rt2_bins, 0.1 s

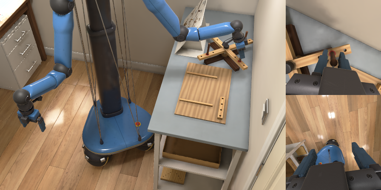R 378 -513 925, 0 0 -100, -62 -79 0, 94. L 294 772 935, 12 32 -94, 93 -36 0, 30. Base. Camera 1509 -334 2229, -64 23 -73, 36 93 -1

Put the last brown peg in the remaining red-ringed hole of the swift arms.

0 128 128 128 128 128 128 0 128 128 134 128 128 128 173 128 128 128
